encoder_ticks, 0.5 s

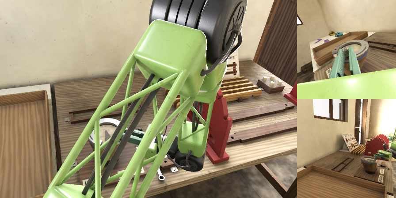R joints 17 47 121 73 94 12, 710 43 142, 0 100 0, 100 0 0, 14. Torso joints 561. Base. Camera 173 -189 692, 79 21 -57, 30 -95 7
2241,2579,3421,2884,3117,2187,14,561,0,0,2048

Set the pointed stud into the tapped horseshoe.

2241,2580,3421,2884,3116,2186,25,561,0,0,2048
